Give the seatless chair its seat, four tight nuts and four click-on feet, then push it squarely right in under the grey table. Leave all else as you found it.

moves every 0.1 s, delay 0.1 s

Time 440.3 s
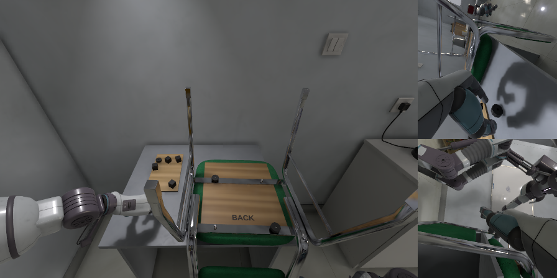C536 R579677303430537561429467438000t583618598i533601630m507605637e602650185 L437654352495574567400500492028t521475653i522409654m508446593e336570245 E500535

L500515500e503515496
L499510501501500501500e502507499
L500506500e501503501
hold
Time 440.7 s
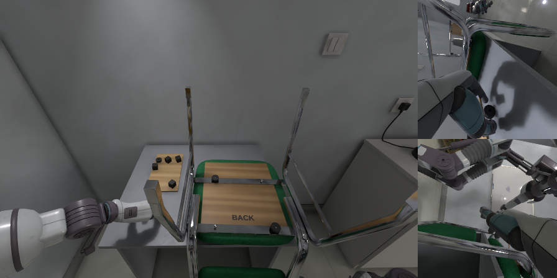C536 R579677303430537561429467438000t583618598i533601630m507605637e602650185 L437660352494571570400500492028t521475653i522409654m508446593e337576243 E500535

hold
hold
Lt500497500i500502500
Lt500493500i500505500
Lt500490500i501509500
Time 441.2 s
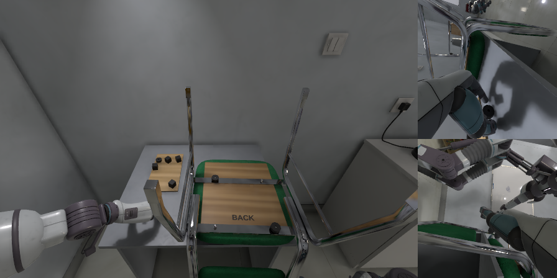C536 R579677303430537561429467438000t583618598i533601630m507605637e602650185 L437660352494571570400500492027t521475653i522409654m508446593e337576243 E500535

Lt500489500i501510500
Lt500489500i501511500
Lt500499500i500501500
Lt501496498i501504498m500500497
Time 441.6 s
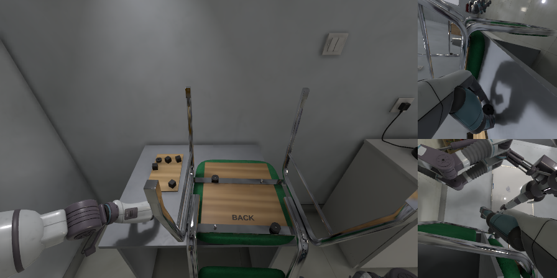C536 R579677303430537561429467438000t583618598i533601630m507605637e602650185 L437660352494571570400500492012t521465654i523418655m508446593e337576243 E500535

Lt501491497i501509497m500501496
Lt501490497
Lt501489498i501510498m500500496
Lm500500496
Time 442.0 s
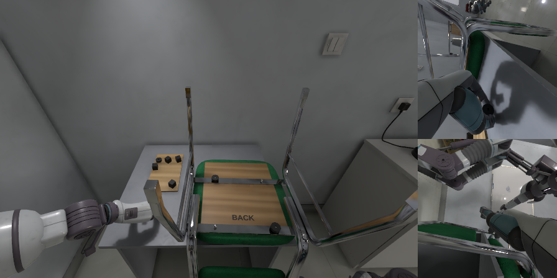C536 R579677303430537561429467438000t583618598i533601630m507605637e602650185 L437660352494571570400500492011t521464653i523419654m508447589e337576243 E500535

Lm500500496
Lt501490497m500500496
L500498500
L500493500498500499500i502511497m500500496
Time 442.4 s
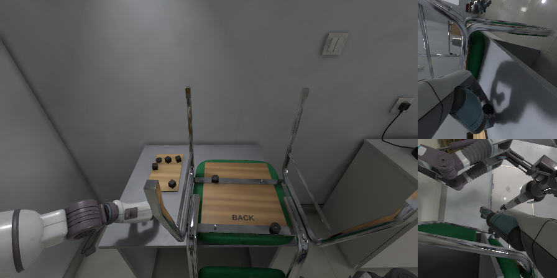C536 R579677303430537561429467438000t583618598i533601630m507605637e602650185 L437660352494571570400500492011t521464653i523419655m509446585e337576243 E500535

L499490501495500499500
L499488503491500499500m500499497e500487510
L500490503487500499500e501489512
L501493504483500499500
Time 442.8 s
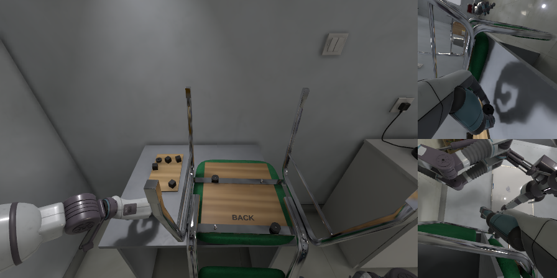C536 R579677303430537561429467438000t583618598i533601630m507605637e602650185 L436657352495575566400500492011t521464653i524419654m509446580e336573245 E500535

L500496504480500499500
L500498504479500499500
L500499504479500498500
L500499505479500498500
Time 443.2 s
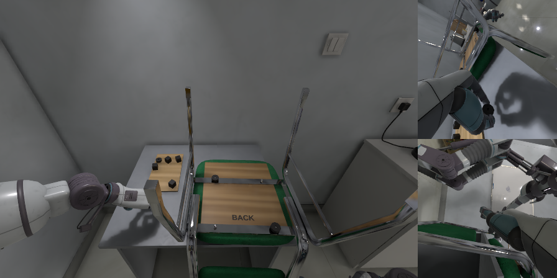C536 R579677303430537561429467438000t583618598i533601630m507605637e602650185 L436656352496590544400500492012t521464653i524419654m509445579e338569253 E500535

L501498505479500498500
L501499505479500499500
L500499505479500499500
L500500505479500499500e516504527
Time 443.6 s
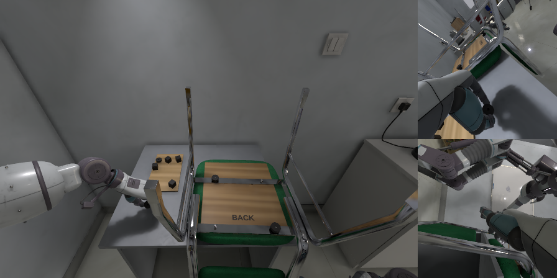C536 R579677303430537561429467438000t583618598i533601630m507605637e602650185 L437655353499599516400500492012t521464653i524419654m509445579e343571263 E500535

L500500505480500499500e517504527
L500500505480500499500e518505526
L500501505480500499500e520507526
L500501505479500499500e522508526
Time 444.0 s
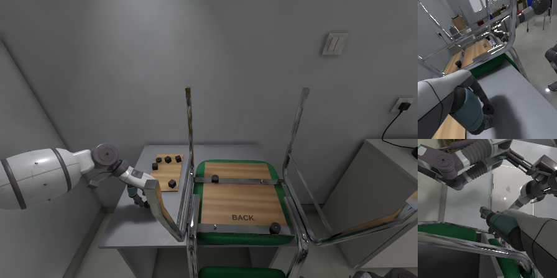C536 R579677303430537561429467438000t583618598i533601630m507605637e602650185 L437655353502599487400500492012t521464653i524419654m509445579e350573273 E500535

L500502505479500499500e523509526
L500502505480500499500e524509525
L500503504480500499500e525510524
L500502504480500499500e527510524
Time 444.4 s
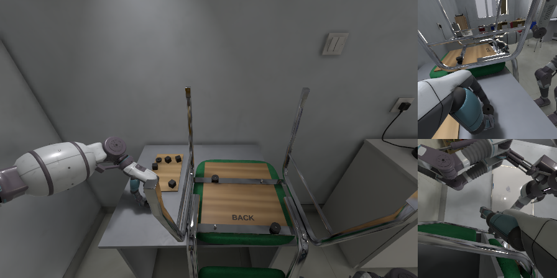C536 R579677303430537561429467438000t583618598i533601630m507605637e602650185 L436655354504591459400501492012t521464653i524419654m509445579e359577284 E500535

L500505504481500499500e528511523
L500507504483500499500
L500510502487500500500
L500511501492500500500
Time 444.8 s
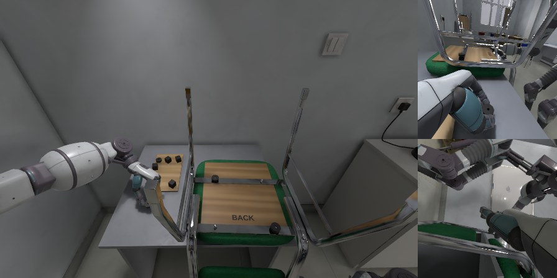C536 R579677303430537561429467438000t583618598i533601630m507605637e602650185 L437657355507576436400501491012t521464653i524419654m509445579e370582293 E500535

L500508500496500500500
hold
L500501500500501501500
hold
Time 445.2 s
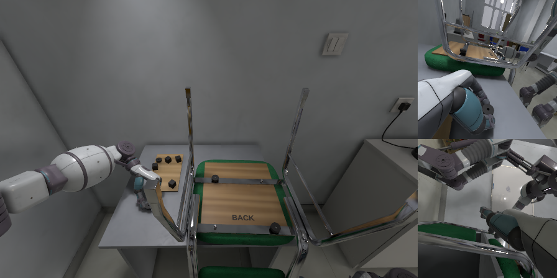C536 R579677303430537561429467438000t583618598i533601630m507605637e602650185 L437660355507571430400501491012t521464653i524419654m509445579e375585296 E500535

hold
L500501500
L500504500t502490498i501510498m500499499
L500505500
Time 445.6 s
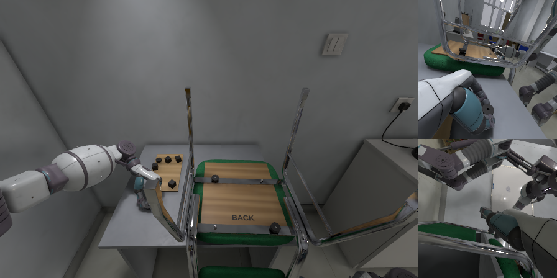C536 R579677303430537561429467438000t583618598i533601630m507605637e602650185 L436660355506571430400500492012t521464653i524419654m509445579e375585296 E500535

L500505500
L499505500
L500500500
hold
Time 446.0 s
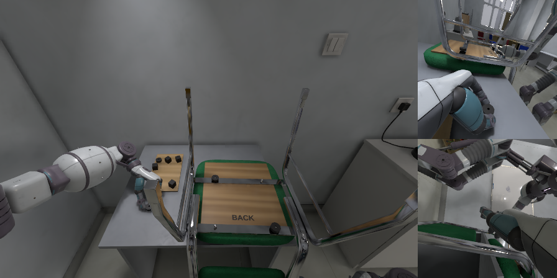C536 R579677303430537561429467438000t583618598i533601630m507605637e602650185 L436661355506571430400500492012t523464653i523419655m509444578e376586297 E500535

hold
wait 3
Lt500492498i501509498
Lt500497499i501504499
Lt500501500i500499500
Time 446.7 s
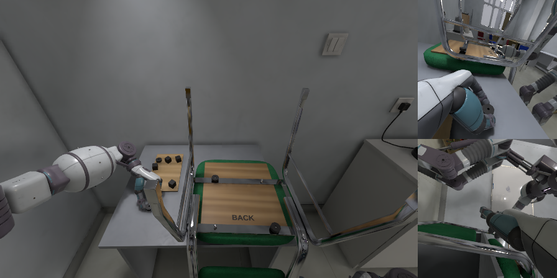C536 R579677303430537561429467438000t583618598i533601630m507605637e602650185 L437661355506571430400500492012t523464653i523419655m509444578e376586296 E500535

hold
Lt500501500i500499500
hold
Lt500503500i500498500
Lt500507500i499494500m500501503
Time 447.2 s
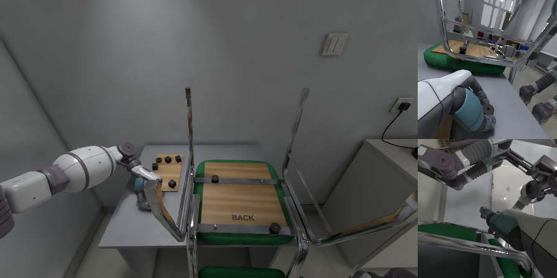C536 R579677303430537561429467438000t583618598i533601630m507605637e602650185 L437661355506571430400500492015t523466653i523417655m509444578e376586296 E500535

Lt499510500i499493500m500501507
Lt498510500i499496500m500500507
Lm500500508
Lm500500507
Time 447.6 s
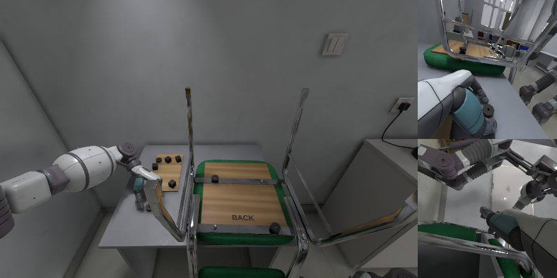C536 R579677303430537561429467438000t583618598i533601630m507605637e602650185 L437661355506571430400500492026t522474653i522410655m509445584e376586296 E500535

Lm500500503
Lt498501500m500500503
hold
Lt498500501m500500502
Lt498499501m500500501
Lt498499500m500500501
L499498499t498499500
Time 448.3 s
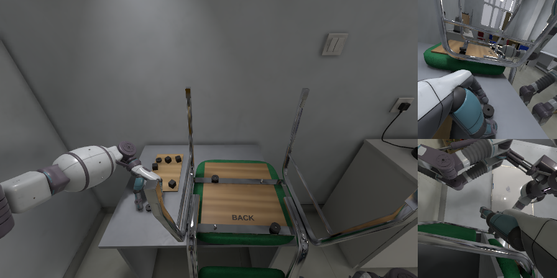C536 R579677303430537561429467438000t583618598i533601630m507605637e602650185 L437661355506571430400500492028t522476653i522410655m509446592e376586296 E500535

L500493499502500500500t498498500
L500488499507500500500t499498500
L501484498511500500500t501499500
L500485497514499500500
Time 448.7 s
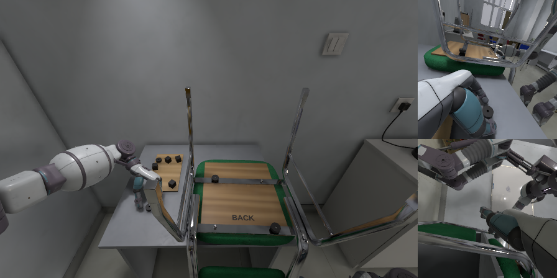C536 R579677303430537561429467438000t583618598i533601630m507605637e602650185 L436659355505574433400500492026t520475654i522410655m509446593e373584294 E500535

L500486497516499501500
L499488497517500501500e474484480
L500489498518500501500e475485480
L498491498518500500500e477488479
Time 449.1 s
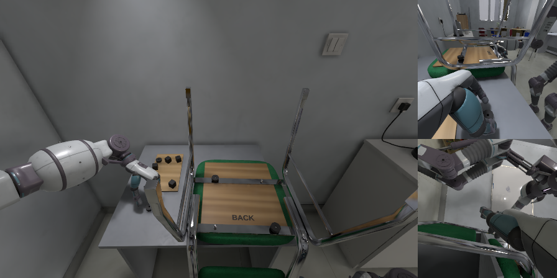C536 R579677303430537561429467438000t583618598i533601630m507605637e602650185 L437653355504587451400500491026t521474654i522410655m509446593e362578287 E500535

L497493498517500500500
L495493499517501501500
L495496498517501501500
L496496498517501501500
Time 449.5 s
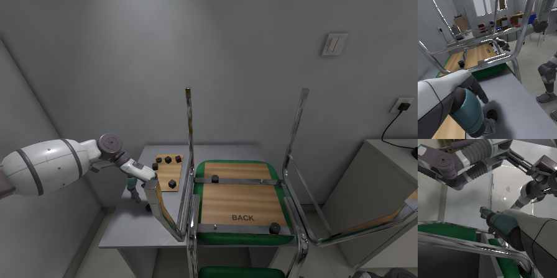C536 R579677303430537561429467438000t583618598i533601630m507605637e602650185 L435651355502597474400500492026t521474654i522410655m509446593e353574278 E500535

L497497499516500500500
L497497499513500500500
L497498499508500500500
L499499500504501500500
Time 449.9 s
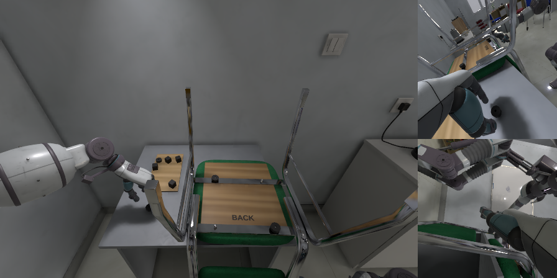C536 R579677303430537561429467438000t583618598i533601630m507605637e602650185 L434649356501600496400500493026t521474654i522410655m509446593e347571270 E500535

hold
hold
hold
L504506498
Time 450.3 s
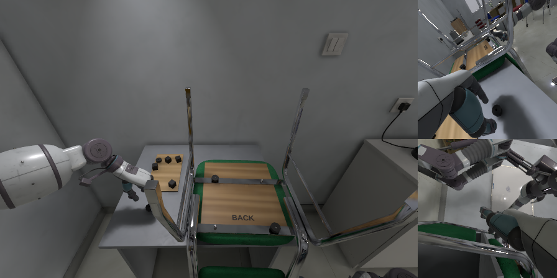C536 R579677303430537561429467438000t583618598i533601630m507605637e602650185 L433649356501600500400501494026t521474654i522410655m509446593e346571268 E500535

L508512495e501501502
L509518494
L507519496
L505518498
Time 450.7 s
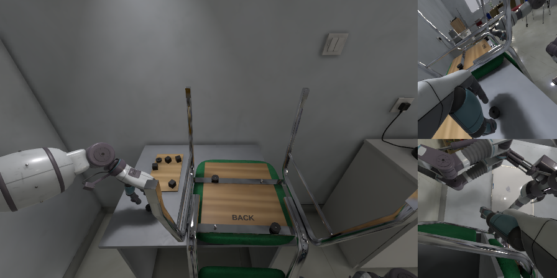C536 R579677303430537561429467438000t583618598i533601630m507605637e602650185 L436653354501600500400500494026t521474654i522410655m509446593e347572269 E500535

L502515499
L500511500
L500507500
L500503500
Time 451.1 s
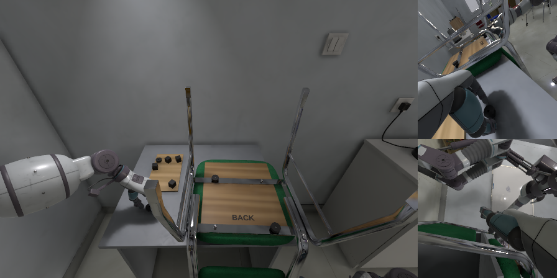C536 R579677303430537561429467438000t583618598i533601630m507605637e602650185 L437660353501600499400501494026t521474654i522410655m509446593e348575270 E500535

hold
Lt500497500i500503500
Lt500494500i501506500
Lt500490500i501509500
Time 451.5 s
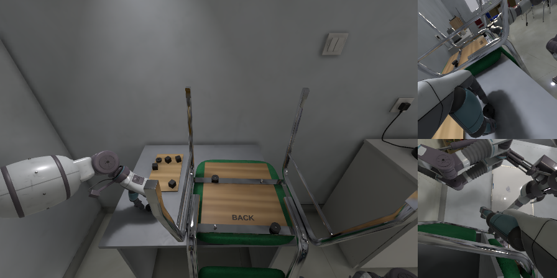C536 R579677303430537561429467438000t583618598i533601630m507605637e602650185 L437660354501600500400501494024t521473654i522412655m509446593e348575270 E500535

Lt500489500i501511500
Lt500489500i500506500
Lt500499499i500502499
Lt501493497i501508497m500500498
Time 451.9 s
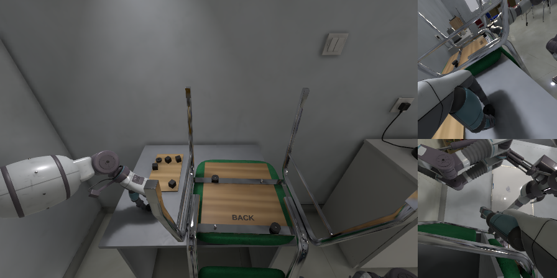C536 R579677303430537561429467438000t583618598i533601630m507605637e602650185 L437660354500600500400500494013t521465654i523419656m509446593e348575270 E500535

Lt502487495i503516495m500501496
L500501500t502482495i503518495
Lm500500496
Lm500500496
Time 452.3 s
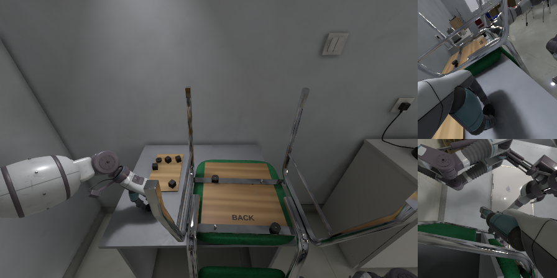C536 R579677303430537561429467438000t583618598i533601630m507605637e602650185 L437660353501600500400501494011t521465653i524421655m509446589e348575270 E500535

Lm500500496
Lm500500496
L500499500
L500492500m500500496
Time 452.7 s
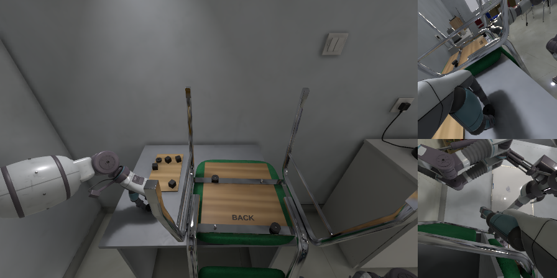C536 R579677303430537561429467438000t583618598i533601630m507605637e602650185 L437660353501600500400501494011t521465653i524421655m509446584e348575270 E500535

L501483500500499500500
L505469501t503482495m500499497e496486500
L509458503500498500500e497482503
L515449505500497500500e498482505
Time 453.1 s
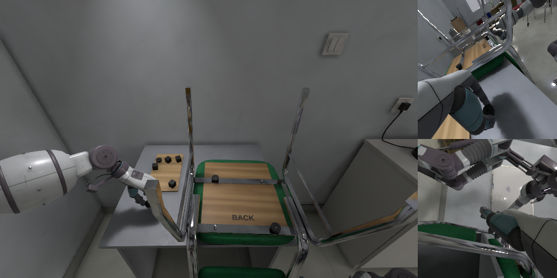C536 R579677303430537561429467438000t583618598i533601630m507605637e602650185 L439651354501600500400501493011t521465653i524421655m509445580e347573269 E500535

L519448505500496500500m500499499e500484507
L523447506500495500500e503483511
L525447507500495500500e505483513
L527450506500494500500e507485515
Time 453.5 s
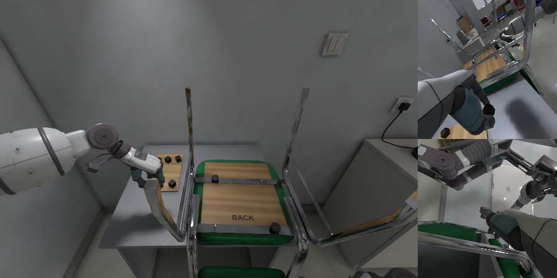C536 R579677303430537561429467438000t583618598i533601630m507605637e602650185 L447630356500600500401500487012t521465653i524421655m509444579e347565272 E500535

L530453504499493500500e508486516
L536458501499492500500e510486518
L542464499500490499500e513487520
L548475499500490499500e516490523
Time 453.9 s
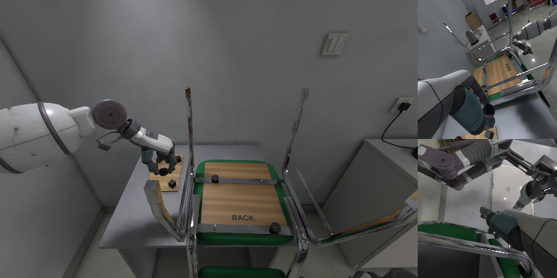C536 R579677303430537561429467438000t583618598i533601630m507605637e602650185 L460611358500600500403500476012t521465653i524421655m509444579e350559279 E500535

L551484500500491500500
L554495505500493500500
L555503509501495500500
L555510512501496499500e537506534
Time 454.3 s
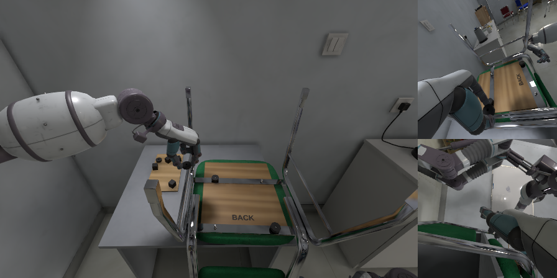C536 R579677303430537561429467438000t583618598i533601630m507605637e602650185 L482605359500600499407500464012t521465653i524421655m509444579e359556291 E500535

L555512512501496499500e539505533
L555513512500497500500e542506532
L556514512501497500500e545508531
L556514513501497500500e545508528
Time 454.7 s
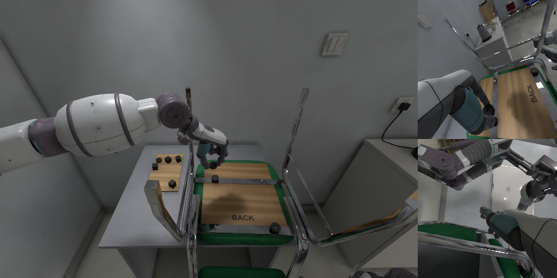C536 R579677303430537561429467438000t583618598i533601630m507605637e602650185 L505610364500600499408500460012t521465653i524421655m509444579e376559305 E500535

L556514513501497499500e547508526
L555512513501497499500e548507524
L555514512501496500500e551508522
L554515513501496500500e551509519
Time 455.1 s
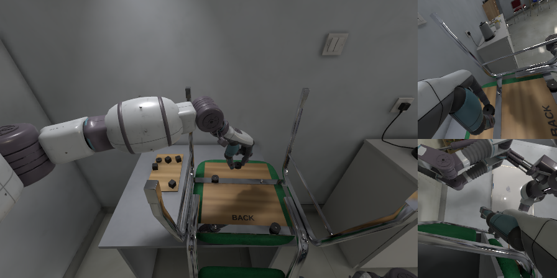C536 R579677303430537561429467438000t583618598i533601630m507605637e602650185 L528615370500600499410500455012t521465653i524421655m509444579e396561317 E500535

L553516514501495500500e551508516
L545522514501493500500e544512511
L536525512501493499500e536514507
L521524508501495499500t503483496
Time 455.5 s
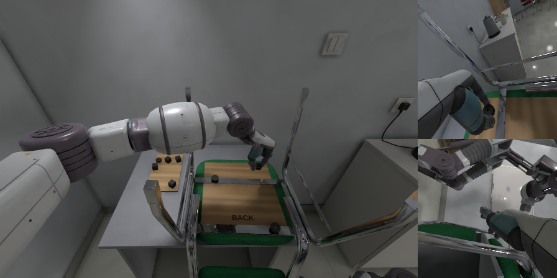C536 R579677303430537561429467438000t583618598i533601630m507605637e601650185 L548623375500600499415499448012t521465653i524421655m509444579e416564324 E500535

L510518505501497499500
L502510503501498500500
hold
hold
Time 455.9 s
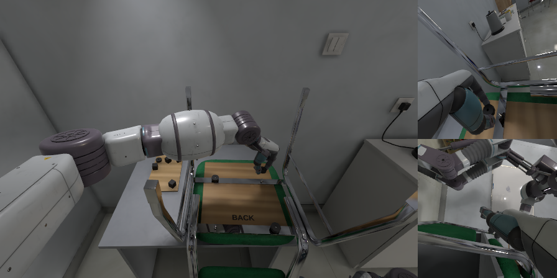C536 R579677303430537561429467438000t583618598i533601630m507605637e602650185 L553629377500600500417500444012t522465653i524421655m509444579e423569325 E500535

hold
L502508498
L503515497
L504519496
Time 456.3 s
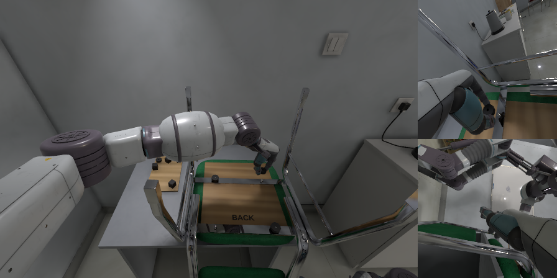C536 R579677303430537561429467438000t583618598i533601630m507605637e602650185 L553631377500600500417500445012t522465653i524421655m509444579e424569325 E500535

L503517497
L502511498
hold
hold
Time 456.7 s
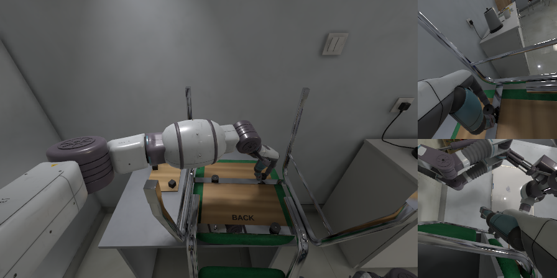C536 R579677303430537561429467438000t583618598i533601630m507605637e602650185 L554636376500600500417500445012t522465653i524421655m509444579e425573324 E500535

hold
L500502500
L500505500
L500506500
L500505500
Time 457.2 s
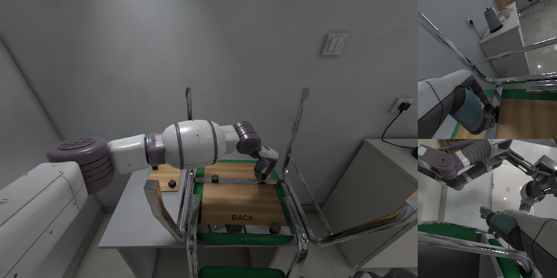C536 R579677303430537561429467438000t583618598i533601630m507605637e602650185 L554637376500600500417500445012t522465653i524421655m509444579e425574324 E500535

L500504500
L500505500
L500506500e500500500
L500500500
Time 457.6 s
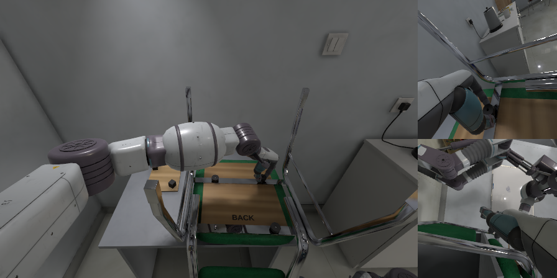C536 R579677303430537561429467438000t583618598i533601630m507605637e602650185 L554639376501600500417501445012t522465653i524421655m509444579e425575324 E500535

hold
hold
hold
hold
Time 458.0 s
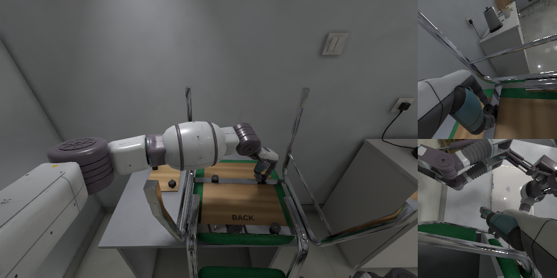C536 R579677303430537561429467438000t583618598i533601630m507605637e602650185 L554638376500600500417500445012t522465653i524421655m509444579e425574324 E500535

hold
hold
L500502500
hold
hold
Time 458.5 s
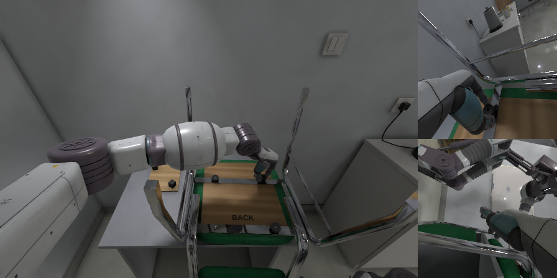C536 R579677303430537561429467438000t583618598i533601630m507605637e602650185 L554639376500600500417500445012t522465653i524421655m509444579e425574324 E500535

hold
hold
L500501501
hold
L500501500
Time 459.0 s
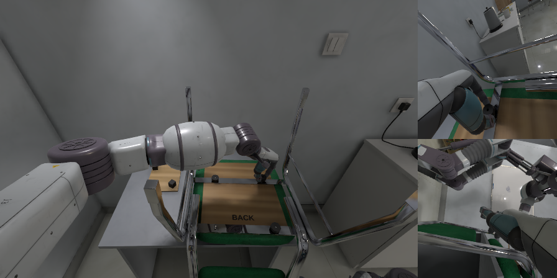C536 R579677303430537561429467438000t583618598i533601630m507605637e602650185 L554638376500600500417500445012t522465653i524421655m509444579e425574324 E500535

L500500498
hold
L501501500
L501502501
